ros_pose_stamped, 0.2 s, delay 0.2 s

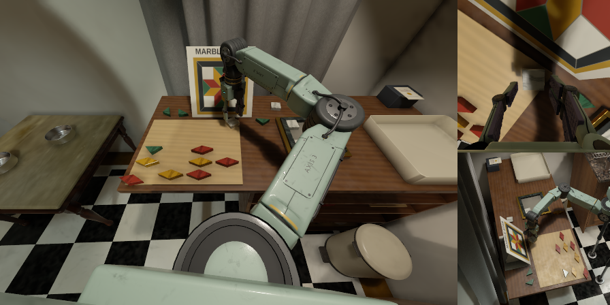R 787 45 869, 0 0 -100, 63 -77 0, 59. Base. Camera 231 7 1303, 61 6 -79, 10 -100 0
pose: {position: {x: 0.7872, y: 0.0454, z: 0.8694}, orientation: {x: 0.942, y: 0.336, z: 0.001, w: 0.002}}
gripper: {position: 0.0587}
base: {forward: 0.0000, left: 0.0000, turn_left: 0.000}

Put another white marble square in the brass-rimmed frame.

pose: {position: {x: 0.7877, y: 0.0456, z: 0.8578}, orientation: {x: 0.942, y: 0.336, z: 0.002, w: 0.002}}
